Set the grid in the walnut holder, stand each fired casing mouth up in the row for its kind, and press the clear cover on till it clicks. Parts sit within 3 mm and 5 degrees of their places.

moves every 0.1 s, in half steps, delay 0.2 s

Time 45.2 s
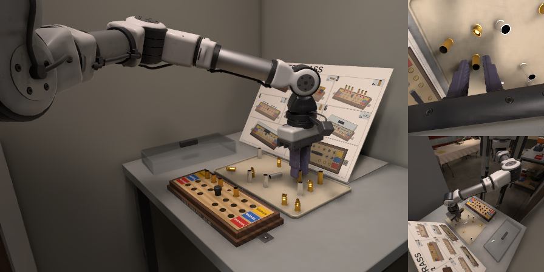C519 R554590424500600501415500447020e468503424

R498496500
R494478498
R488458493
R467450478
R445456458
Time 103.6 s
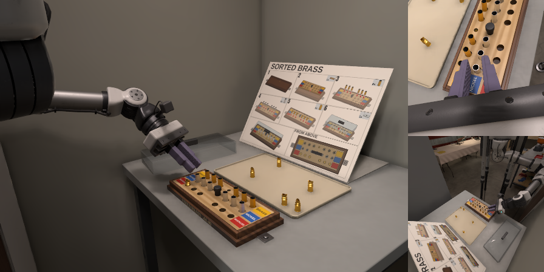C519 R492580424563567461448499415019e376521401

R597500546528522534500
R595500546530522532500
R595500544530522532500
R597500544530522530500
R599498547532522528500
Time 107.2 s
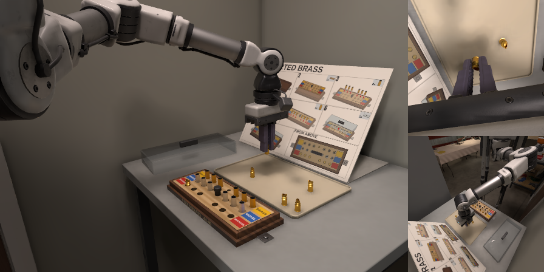C519 R536579443500600502416501446011e452489425

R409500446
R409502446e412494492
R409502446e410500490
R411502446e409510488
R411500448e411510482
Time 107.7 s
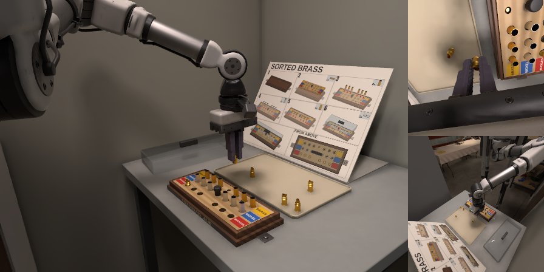C519 R510579427500600501416501446011e426482423

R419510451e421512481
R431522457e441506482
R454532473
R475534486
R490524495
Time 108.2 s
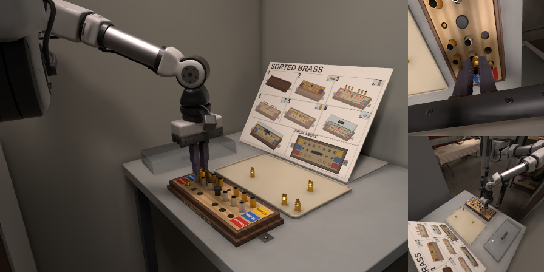C519 R492581416500600501416501446011e410483419

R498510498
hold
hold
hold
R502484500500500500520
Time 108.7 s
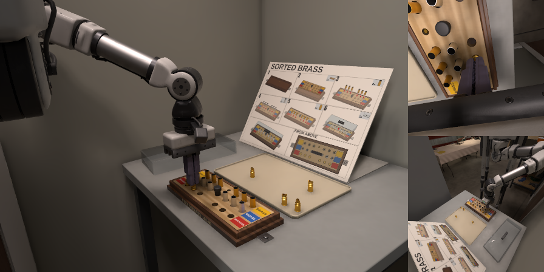C519 R488586414500600500416500446002e408485419

R506468502
R525466514
R548478527
R569490541
R583496548
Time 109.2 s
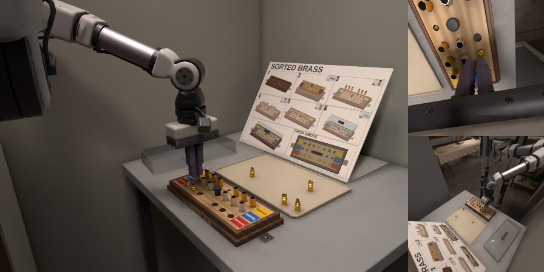C519 R492580416500600501416500446014e409483419

R589500550
R589500550
R587500550
R585502548
R571510541
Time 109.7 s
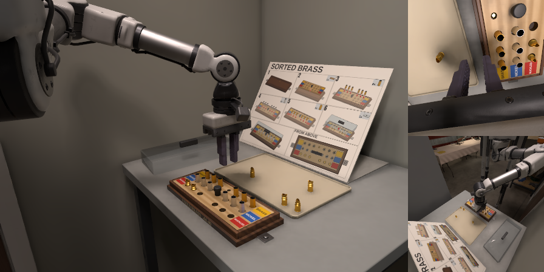C519 R513580428499600500416500446022e426488425

R554522532
R531530518
R512534507
R502524502
hold
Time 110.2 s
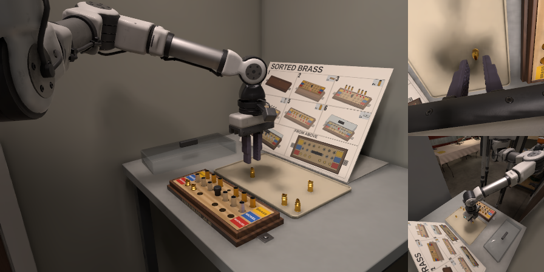C519 R527585436499600500416500446022e442495427

hold
hold
R498512500
R498524498
R500530498
R500526500
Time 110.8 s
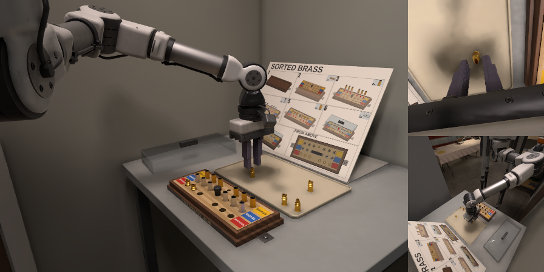C519 R527588436500600501416500446022e442496428

R500516500
hold
hold
R500500500500500500484
hold
hold
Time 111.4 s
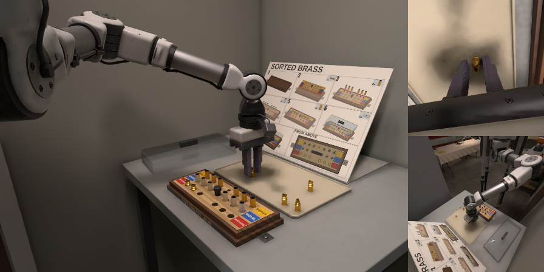C519 R527592436500600501416500446022e443499428

hold
R500496500
R500476500
R498454500
R489438491
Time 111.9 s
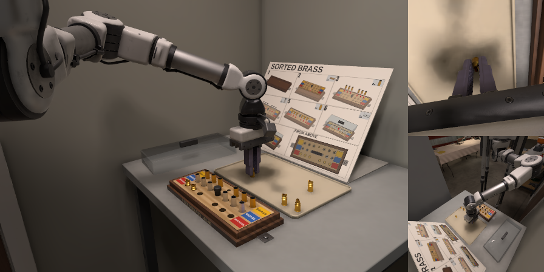C519 R527592436500600501416500446011e443499428

R473438480
R452458461
R431482445
R418498434
R414500432
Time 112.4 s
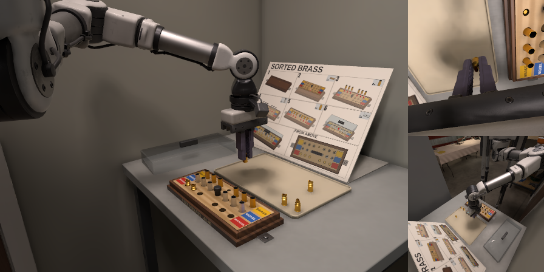C519 R518579429500600501416500446011e433489426

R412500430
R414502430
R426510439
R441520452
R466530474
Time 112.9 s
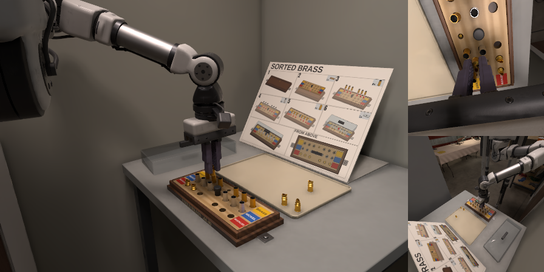C519 R497579411500600501416501446011e415483421

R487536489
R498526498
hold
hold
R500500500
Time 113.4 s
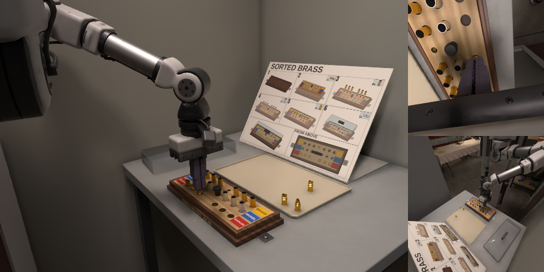C519 R492586408500600500416500446002e413485421

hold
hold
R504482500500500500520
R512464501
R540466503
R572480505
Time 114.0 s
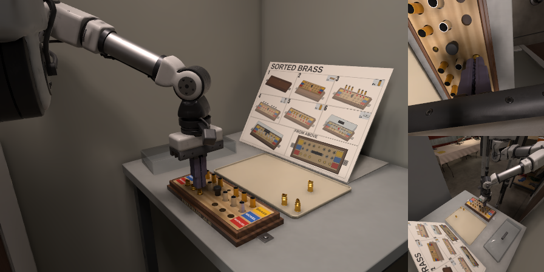C519 R493583408500600500416500446002e413485421

R598492506
R612498507
R614500507
R616500510
R616500510
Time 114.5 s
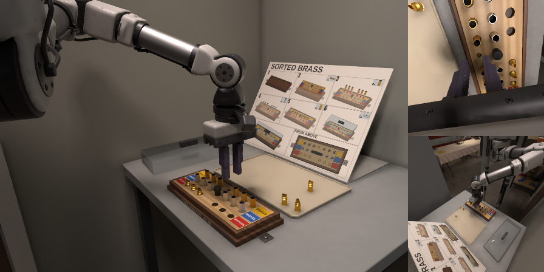C519 R514580409499600500416500446022e429485425

R616500508
R614500507
R612500507
R600508509
R582518507
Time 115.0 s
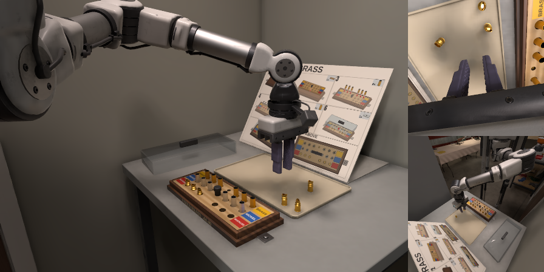C519 R543580412499600500416499446022e456492425

R550530505
R522536501
R504526502
R500512502
hold
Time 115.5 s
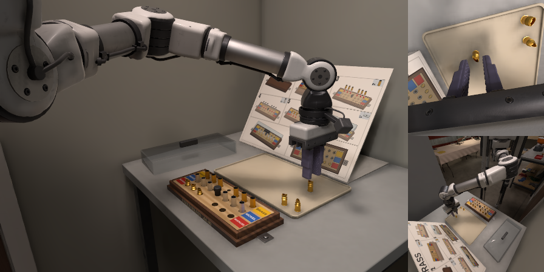C519 R558586413499600500416500446022e472500422

R498500500
hold
hold
R500512500
R500524500
R500530500
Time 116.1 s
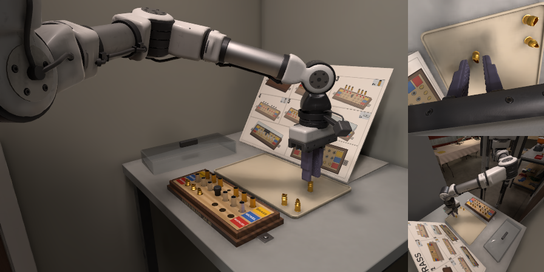C519 R558587413500600501416500446022e472500422

R500526500
R500516500
hold
hold
R498500500500500500484
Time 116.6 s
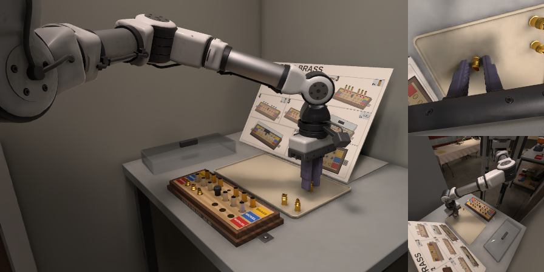C519 R558592413500600501416500446022e473503422

hold
hold
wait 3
R502496500
R500474500
R498452500
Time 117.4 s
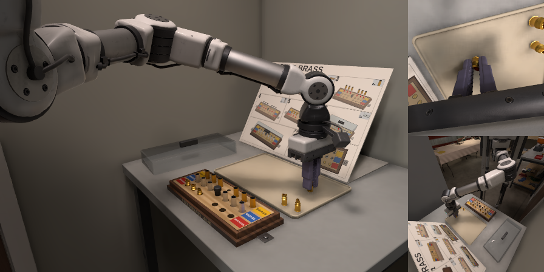C519 R557592413500600501416500446011e473503422

R484438495
R465440488
R433460480
R410482472
R394498469
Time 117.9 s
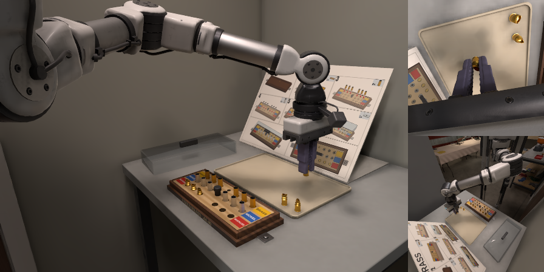C519 R551579411500600501416501446011e465494424

R388500467
R386502464
R388500467
R388500467
R390502467
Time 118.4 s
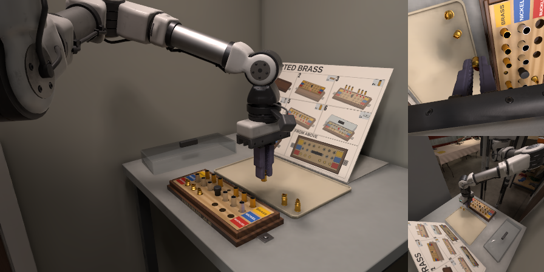C519 R526579403500600501416501446011e446488426

R402510469
R419518475
R453530485
R480538495
R496528500
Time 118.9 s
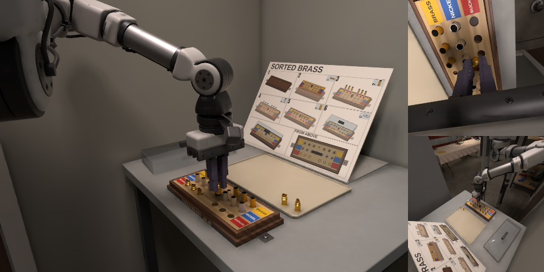C519 R501581395500600500416500446011e425483424

hold
hold
hold
hold
R502502500
R502504500
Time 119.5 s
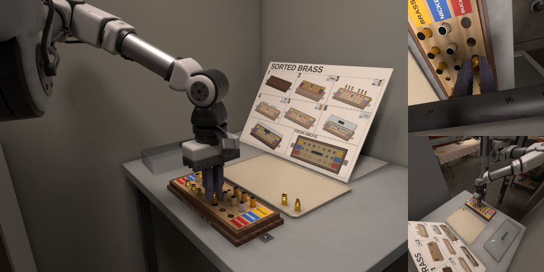C519 R500586395500600500416500446011e425486424

R500508498
R500510498
R500512500
R500512500
R500512500
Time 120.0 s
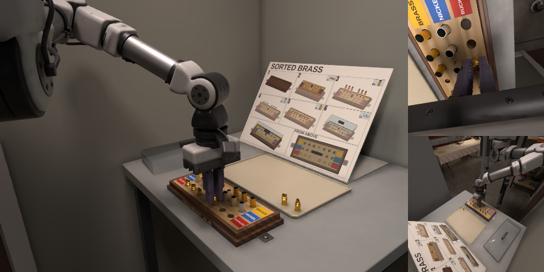C519 R500588395500600500416500446011e426487425

hold
R500502502500500500510
R500500502500500500508
hold
hold
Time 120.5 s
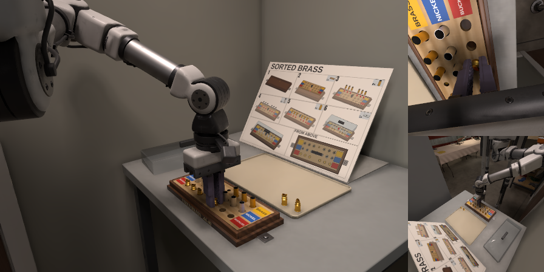C519 R500589395500600500415500447012e426488425

hold
hold
hold
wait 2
R500476500
R502452500
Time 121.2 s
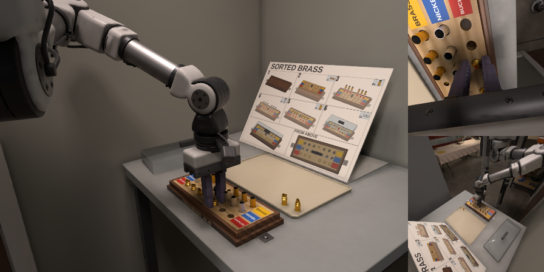C519 R500589395500600500416500447019e426488425

R512434501
R530434502500502500503e504478494
R560454506e538502506
R586480510500500500500
R604496511
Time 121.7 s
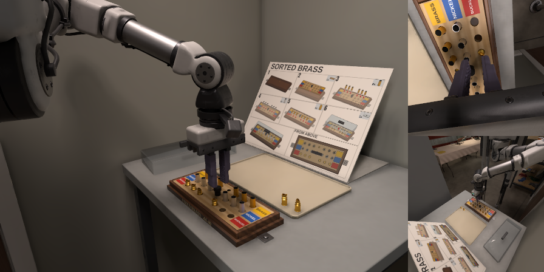C519 R505576396500600500415500447019e425482423

R610502511
R608502511
R600508511
R574526509
R546544505
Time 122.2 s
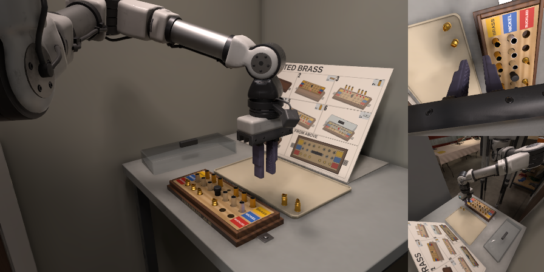C519 R531575399499600500415500447022e447487425

R520552503
R508546501
R500530500
hold
hold
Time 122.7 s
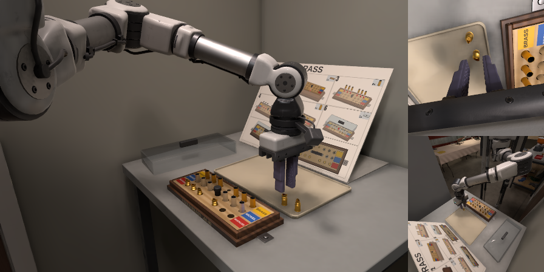C519 R539586400500600501415500447022e458494425

hold
R500512500
R498524500
R498530500
R500524502
R500516500
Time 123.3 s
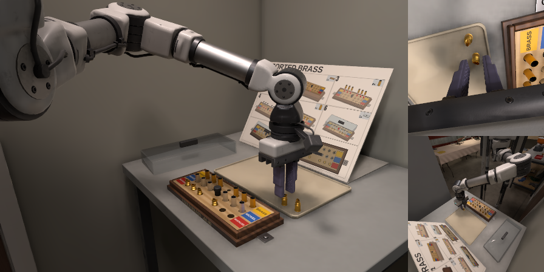C519 R539589399500600501415500447022e459496426

hold
hold
R500500500500500500484
hold
hold
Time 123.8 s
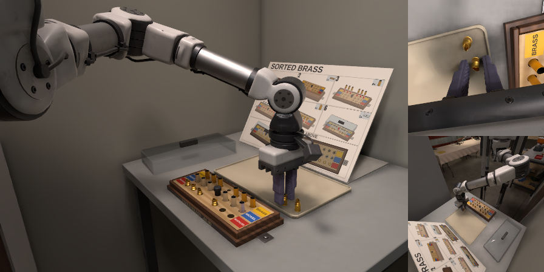C519 R539592399500600501415500447022e459498426

hold
R500494500
R500474500
R498452500
R484438497
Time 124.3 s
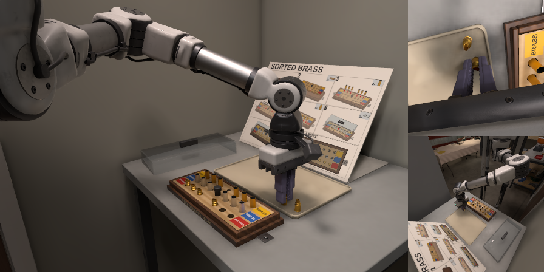C519 R539592399500600501415500447011e459498426

R465438490
R433460482
R408484474
R392498469
R392502467
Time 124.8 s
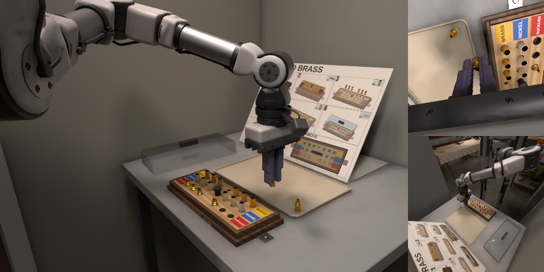C519 R529579397500600501415501447011e451489426

R402510471
R419518477
R451530485
R480538495
R498528498
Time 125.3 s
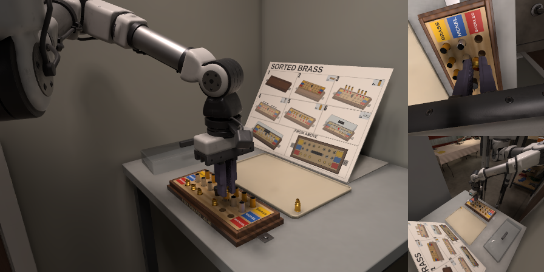C519 R505581390500600501415501447011e431485425

hold
R500500500
hold
hold
R500502500
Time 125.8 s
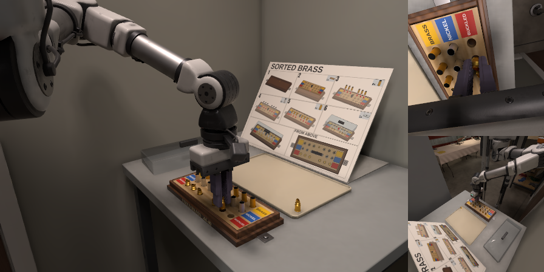C519 R504586389500600500415500447011e431488426

R500504500
R500506500
R500510500
R500512500
R500512500
R500510500
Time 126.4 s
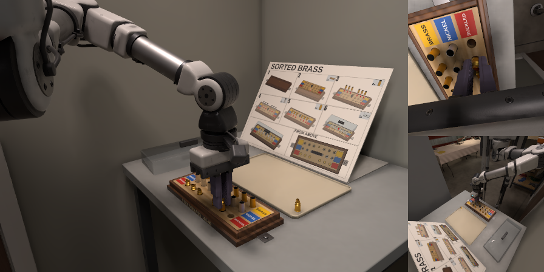C519 R504587389500600500415500447011e432489426

R500508500
R500504500500500500510
R500500500500500500508
hold
hold
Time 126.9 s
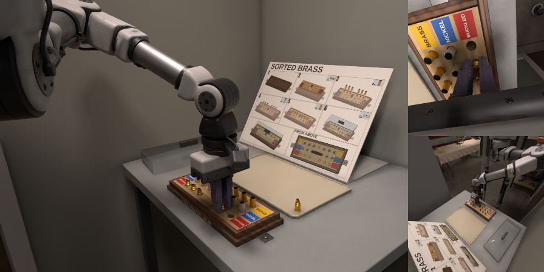C519 R504589389500600500415500447011e432490426

hold
hold
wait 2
R500476500
R506454500
R528450502
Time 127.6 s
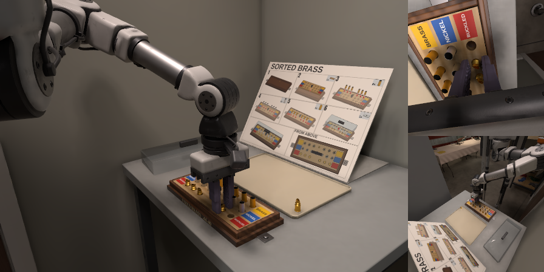C519 R504589389500600500415500447019e432490426

R558462504500500500503
R588480508
R608492511
R616500510
R614502509
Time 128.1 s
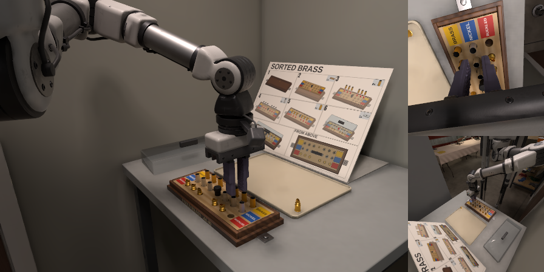C519 R515580390500600501415500447019e439486426

R604508509
R586516508
R552530505
R522538501
R504528502
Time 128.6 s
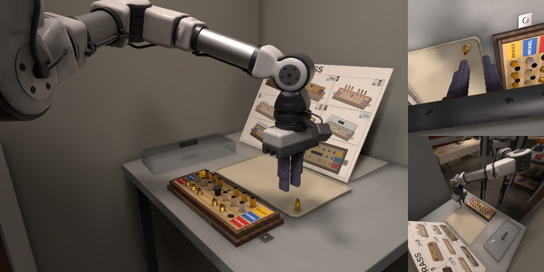C519 R543582393499600500415500447022e464494424

hold
hold
hold
R500512500
R500524500
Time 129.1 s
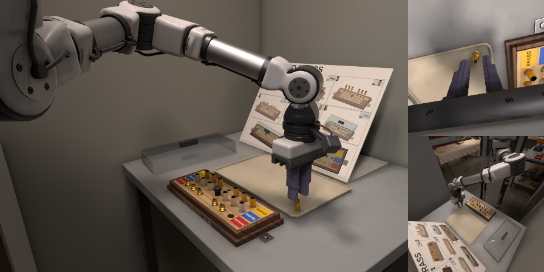C519 R544586393500600501415500447022e465496424

R500530500
R500526500
R500516498
hold
R500500500
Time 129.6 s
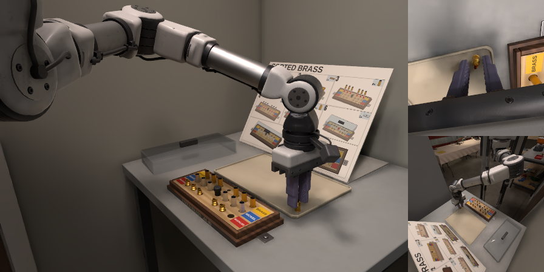C519 R544591393500600501415500447022e466498424

R500500500500500500484
hold
R500500500
hold
hold
hold
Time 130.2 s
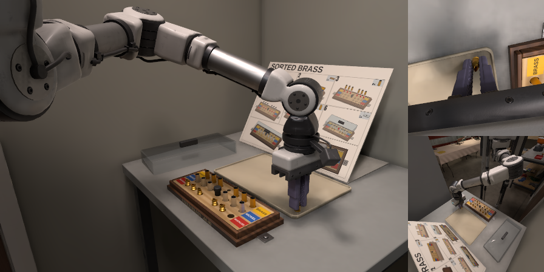C519 R544592393500600501415500447011e466499424

R500496500
R500480500
R498460500
R490444497
R478438495
R453454489
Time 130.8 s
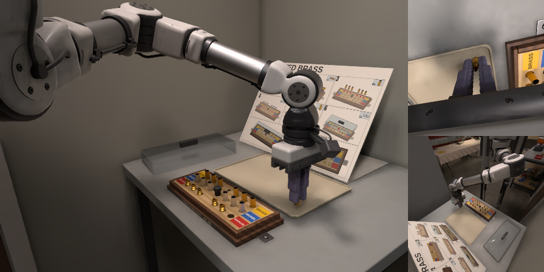C519 R544585393500600501415500447011e464495424

R431476483
R413494478
R405498476
R402502473
R406502474
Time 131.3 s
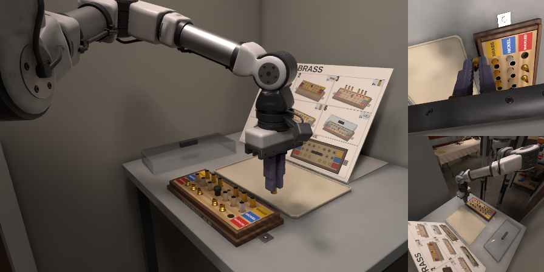C519 R528579389500600501415501447011e454488425

R421512479
R441522484
R466532492
R486534497
R498522500
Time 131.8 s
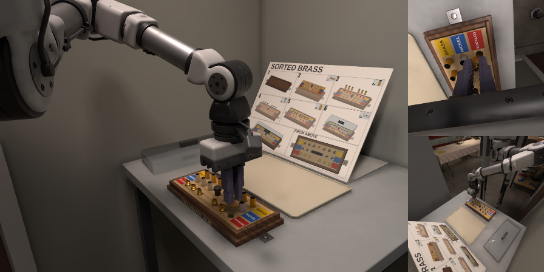C519 R509582383500600500415500447011e438485425

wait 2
R500500500
R502502500
R502504500
R502508500
R500512500
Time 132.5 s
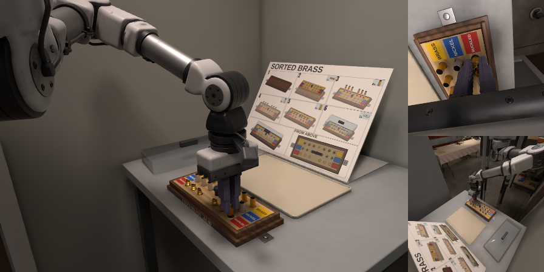C519 R508586383500600500415500447011e438488426

R500512500
R500512500
R500510500
R500508500
R500504500500500500510
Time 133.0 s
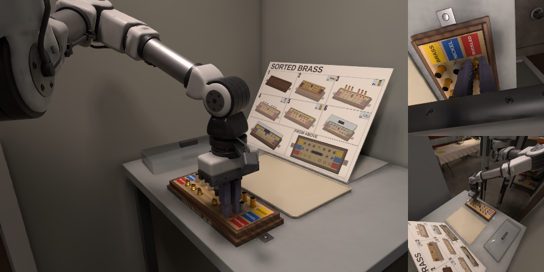C519 R508588383500600500415500447011e439490426

R500500500500500500508
hold
hold
hold
hold
